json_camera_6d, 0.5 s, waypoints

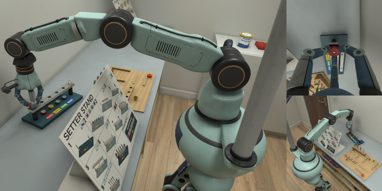R -444 33 931, -11 82 57, -54 -53 66, 23, tips 0 -20 147, 17 10 146, -17 10 146. Base. Camera 688, 10 -83 -56
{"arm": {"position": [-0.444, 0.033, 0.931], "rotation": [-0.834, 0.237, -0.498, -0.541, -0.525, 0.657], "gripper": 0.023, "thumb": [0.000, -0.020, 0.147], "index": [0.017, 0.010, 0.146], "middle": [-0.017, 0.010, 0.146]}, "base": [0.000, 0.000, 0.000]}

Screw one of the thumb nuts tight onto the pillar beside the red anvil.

{"arm": {"position": [-0.444, 0.033, 0.931], "rotation": [-0.896, -0.329, 0.297, 0.430, -0.478, 0.766], "gripper": 0.009, "thumb": [0.000, -0.010, 0.142], "index": [0.008, 0.003, 0.141], "middle": [-0.008, 0.002, 0.141]}, "base": [0.000, 0.000, 0.000]}
